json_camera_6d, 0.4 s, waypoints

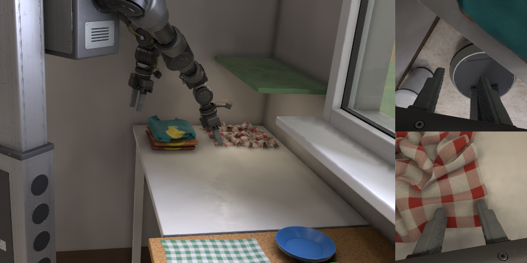R 86 34 1865, 31 87 38, 20 33 -92, 41. L -243 -100 1801, -24 93 28, 58 37 -73, 44. Base. Camera 1386, 8 -94 -32
{"right": {"position": [0.086, 0.034, 1.865], "rotation": [0.929, -0.365, 0.066, 0.196, 0.332, -0.923], "gripper": 0.041}, "left": {"position": [-0.243, -0.100, 1.801], "rotation": [0.777, 0.016, 0.630, 0.581, 0.368, -0.726], "gripper": 0.044}, "base": [0.000, 0.000, 0.000]}

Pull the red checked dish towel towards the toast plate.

{"right": {"position": [0.086, 0.037, 1.866], "rotation": [0.929, -0.364, 0.066, 0.196, 0.332, -0.923], "gripper": 0.031}, "left": {"position": [-0.242, -0.099, 1.802], "rotation": [0.776, 0.018, 0.630, 0.581, 0.367, -0.726], "gripper": 0.044}, "base": [0.000, 0.000, 0.000]}
